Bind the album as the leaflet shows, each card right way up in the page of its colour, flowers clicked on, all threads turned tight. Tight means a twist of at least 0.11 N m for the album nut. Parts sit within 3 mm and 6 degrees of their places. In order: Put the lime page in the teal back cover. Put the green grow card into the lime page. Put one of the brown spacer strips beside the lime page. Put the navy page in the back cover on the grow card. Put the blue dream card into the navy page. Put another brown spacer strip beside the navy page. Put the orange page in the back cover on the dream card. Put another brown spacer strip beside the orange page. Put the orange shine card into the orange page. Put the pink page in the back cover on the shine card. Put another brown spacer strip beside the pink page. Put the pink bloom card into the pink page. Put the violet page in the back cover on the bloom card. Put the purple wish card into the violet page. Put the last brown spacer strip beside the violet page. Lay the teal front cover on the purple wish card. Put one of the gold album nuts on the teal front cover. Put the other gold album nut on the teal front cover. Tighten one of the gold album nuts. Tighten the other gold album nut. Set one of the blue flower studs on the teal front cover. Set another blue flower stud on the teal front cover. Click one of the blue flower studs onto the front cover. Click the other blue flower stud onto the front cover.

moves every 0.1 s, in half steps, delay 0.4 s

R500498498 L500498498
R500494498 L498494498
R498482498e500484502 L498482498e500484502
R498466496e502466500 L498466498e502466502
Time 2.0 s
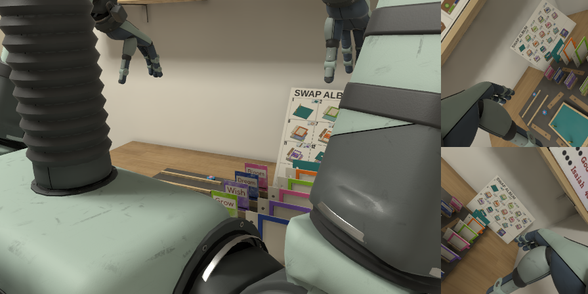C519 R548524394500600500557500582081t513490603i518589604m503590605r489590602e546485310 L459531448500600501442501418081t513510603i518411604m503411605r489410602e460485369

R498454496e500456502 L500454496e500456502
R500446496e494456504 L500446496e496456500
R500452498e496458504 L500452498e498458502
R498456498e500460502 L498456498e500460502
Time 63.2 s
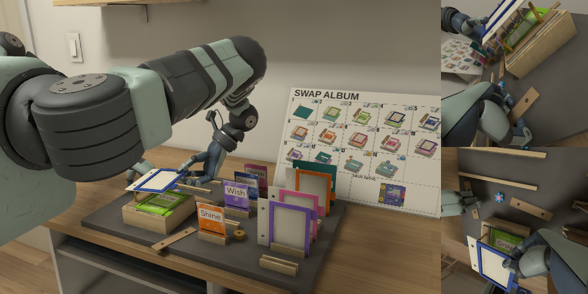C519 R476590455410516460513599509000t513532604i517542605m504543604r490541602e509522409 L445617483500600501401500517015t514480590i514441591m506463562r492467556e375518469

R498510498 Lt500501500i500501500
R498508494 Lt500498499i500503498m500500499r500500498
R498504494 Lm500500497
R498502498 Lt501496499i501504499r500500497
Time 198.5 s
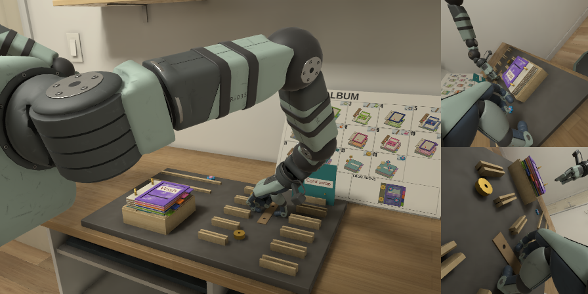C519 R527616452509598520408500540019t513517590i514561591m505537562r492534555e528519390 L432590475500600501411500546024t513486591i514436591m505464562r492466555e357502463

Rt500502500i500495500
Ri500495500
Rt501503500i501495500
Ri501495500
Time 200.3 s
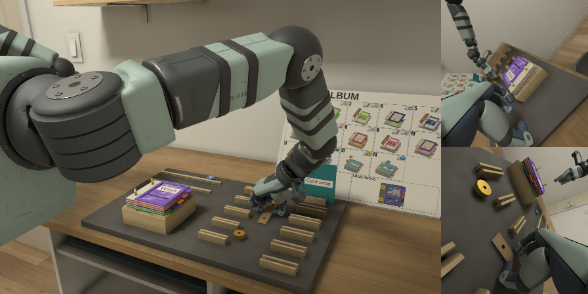C519 R527615452509598520408500540009t514524590i515554592m505536556r492534550e528518390 L432590475500600501411500546024t513486591i514436591m505464562r492466555e357502463

R405460505496502502500e473456508
R406462503498502502500
R406460501498502502500
R404460501
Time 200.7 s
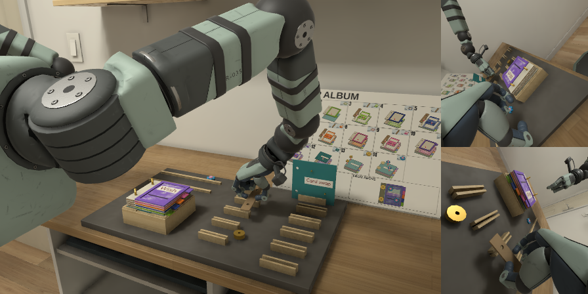C519 R515604452509598519408500540009t514524590i515554592m505537556r492535550e524507390 L432590474500600501411500546024t513486591i514436591m505464562r492466555e357502463

R406460501498500502500
R406462501496500502500
R404470503496502502500
R402480502
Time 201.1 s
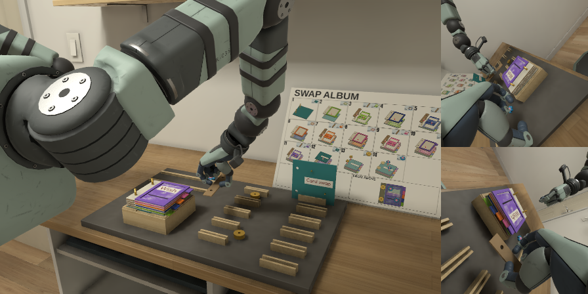C519 R494596453508598517409500542009t514524590i515554592m505537557r492535550e518496392 L432590475500600501411500546024t513486591i514436591m505464562r492466555e357502463

R402498502498502502500
R406512501
R426522500
R450524500500502502500
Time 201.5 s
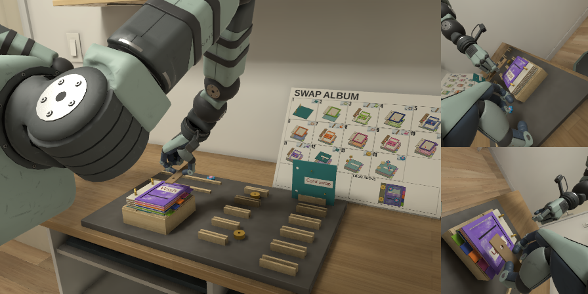C519 R473589454507599514410500543009t514524590i515554592m505537557r492535550e508489395 L432590475500600501411500546024t513486591i514436591m505464562r492466555e357502463

R474516498
R494504498500500500500
hold
hold
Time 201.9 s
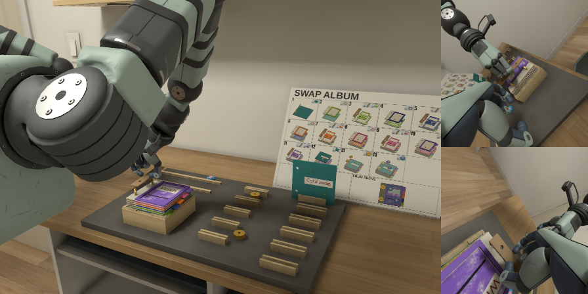C519 R454593455506599513410500543009t514524590i515554592m505537557r492535550e498489402 L431590475501600501411500546024t513486591i514436591m505464562r492466555e357502463

hold
hold
R502500498
R504500496
hold
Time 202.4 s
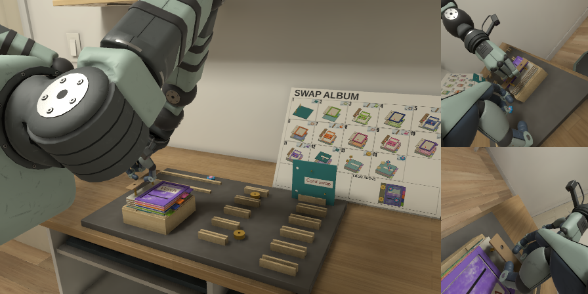C519 R452594455506599512410500544009t514524590i515554592m505537557r492535550e496490404 L431590475501600501411500546024t513486591i514436591m505464562r492466555e357502463

hold
R500498498
hold
R500500498500500502500
R500502498498502504500
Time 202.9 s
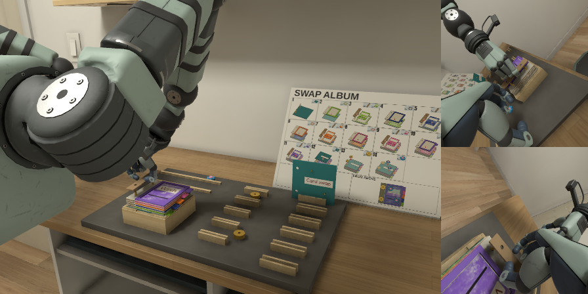C519 R452594455506599512410500544009t514524590i515554592m505537557r492535550e496490404 L431590475501600501411500546024t513486591i514436591m505464562r492466555e357502463

R500502498498502506500
R498502498497502508500
R500506498500502506500
R500508498500502504500
R500510498
R500510498
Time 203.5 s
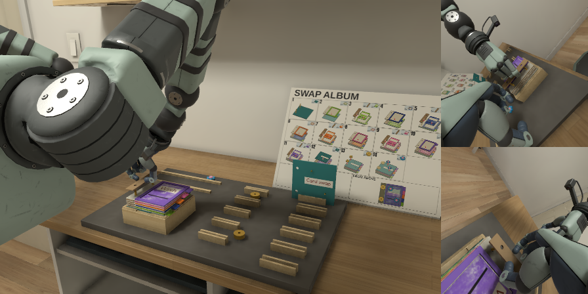C519 R452595455504599511410498545009t514524590i515554592m505537557r492535550e497492404 L431590475501600501411500546024t513486591i514436591m505464562r492466555e357502463

R500508496
R500504496t501501500
hold
hold
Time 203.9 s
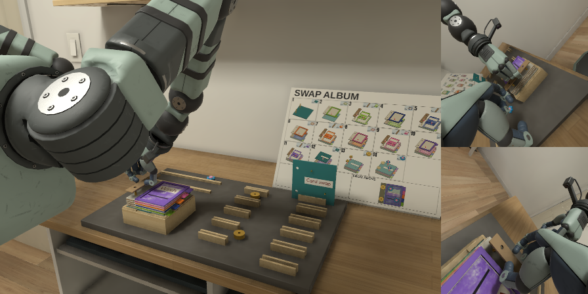C519 R452596455500599510411496546009t514524590i515554592m505537557r492535550e499494405 L432590475501600501411500546024t513486591i514436591m505464562r492466555e357502463

R500504498
R500508498
R500506498t500503499i500496498
hold
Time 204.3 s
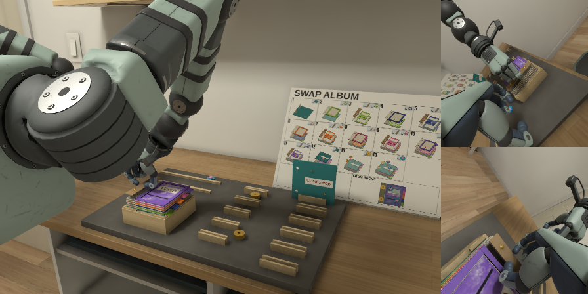C519 R452598455501599510411496546009t515523591i515553592m505537557r492535550e499495406 L431590475501600501411500546024t513486591i514436591m505464562r492466555e357502463

hold
hold
Rt500502499i500498499
Rt501500500i501500500
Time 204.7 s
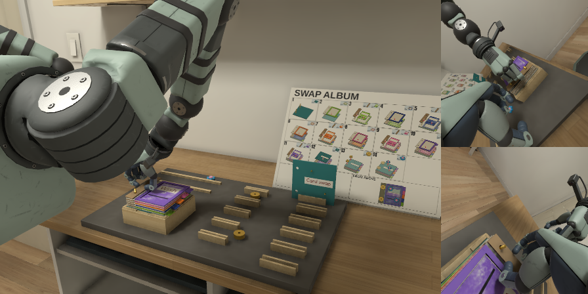C519 R452599455501599510411496546009t515523591i515553592m505537557r492535550e499496406 L431590475501600501411500546024t513486591i514436591m505464562r492466555e357502463

Rt500499500i500501500
hold
Rt499498500i499503500m500500501r500500501
Rt499495500i499506500m500499503r500499503
Rt499492501i499509500m500499504r500499504
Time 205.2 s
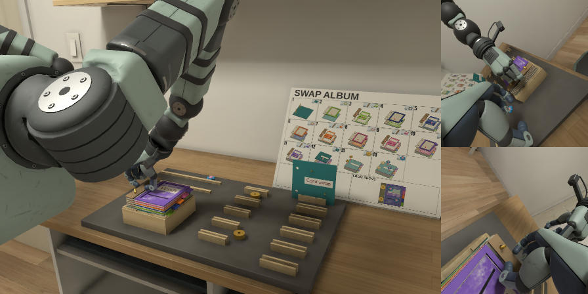C519 R452599455501599510411496546010t515523591i515553592m505537557r492535550e499496406 L431590475501600501411500546024t513486591i514436591m505464562r492466555e357502463

Rt499493500i499508500m500500504
Rt499496499r500500502
hold
Rm500500501r500500501
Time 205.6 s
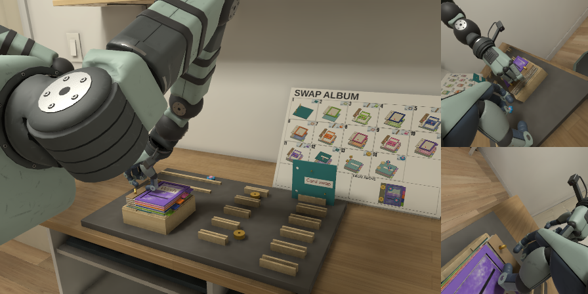C519 R452599455501599510411496546015t514519591i514558592m505537559r492534552e499496406 L431590475501600501411500546024t513486591i514436591m505464562r492466555e357502463

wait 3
R502490498
R502476498
R516468499500506504500
R544470499497516510500
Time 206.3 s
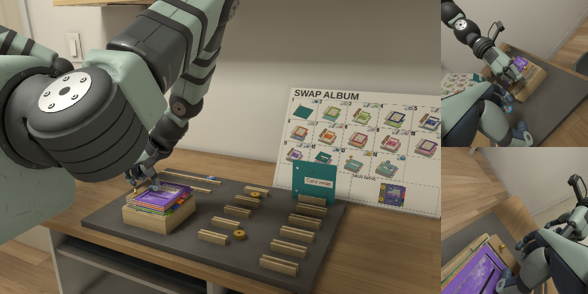C519 R452599455501599510411496546024t513514590i513564592m505537562r492534555e499496406 L431590475501600501411500546024t513486591i514436591m505464562r492466555e357502463

R570480499493524515500
R582490500492526519500e571522461
R588496503492528519500
R588498503492530519500
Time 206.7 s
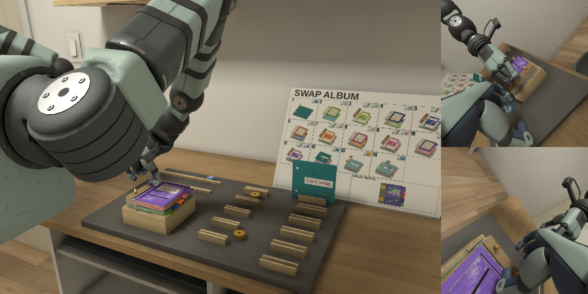C519 R453595455500599510412495547024t513514590i513564592m505537562r492534555e500493404 L431590475501600501411500546024t513486591i514436591m505464562r492466555e357502463

R586498503492530519500
R586496503492528519500
R578496502495526518500
R566498499495522514500
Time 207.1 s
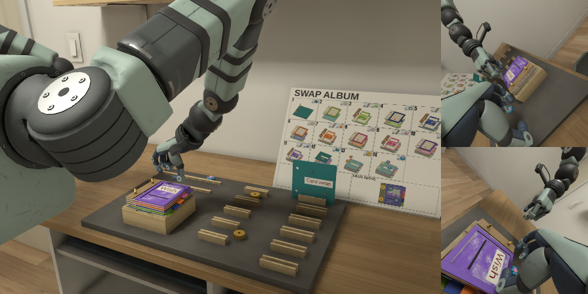C519 R470592456488599506424487564024t513514590i513564592m505537562r492534555e514496395 L432590475501600501411500546024t513486591i514436591m505464562r492466555e357502463

R542498499495514508500
R516498499
R502500500500502500500
hold
